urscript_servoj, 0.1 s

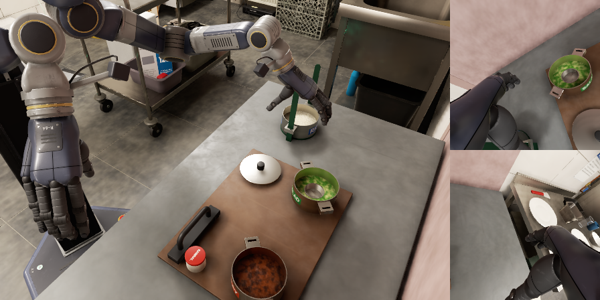R joints 0 110 -95 83 76 -100 109, 494 30 315, 0 0 -100, 87 -48 0, 96, tips 15 -12 123, 21 106 124, 4 106 125, -13 107 122, -28 104 102. L joints 88 58 -61 80 48 -71 7, 447 597 168, 0 -1 -100, -87 -49 0, 96, tips 15 29 113, 21 -122 114, 4 -123 115, -12 -123 111, -28 -117 92. Torso joints 599. Base. Camera 890 1 738, -56 44 -70, 62 78 -1
servoj([-0.0026, 1.9222, -1.6654, 1.4525, 1.3222, -1.7456, 1.8963]) # right
rq_move(0) # right
set_thumb([0.015, -0.012, 0.123]) # right
set_index([0.021, 0.106, 0.124]) # right
set_middle([0.004, 0.106, 0.125]) # right
set_ring([-0.013, 0.107, 0.122]) # right
set_little([-0.028, 0.104, 0.102]) # right
servoj([1.5341, 1.0155, -1.0712, 1.3927, 0.8376, -1.2396, 0.1145]) # left
rq_move(0) # left
set_thumb([0.015, 0.029, 0.113]) # left
set_index([0.021, -0.122, 0.114]) # left
set_middle([0.004, -0.123, 0.115]) # left
set_ring([-0.012, -0.123, 0.111]) # left
set_little([-0.028, -0.117, 0.092]) # left
set_torso([0.599])
set_base([0.000, 0.000, 0.0000])

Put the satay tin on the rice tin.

servoj([1.4414, 0.9648, -1.1065, 1.4713, 0.6762, -1.2737, 0.3468]) # left
rq_move(1) # left
set_thumb([0.015, 0.028, 0.114]) # left
set_index([0.021, -0.122, 0.113]) # left
set_little([-0.029, -0.119, 0.090]) # left
set_base([0.000, 0.000, -0.0002])
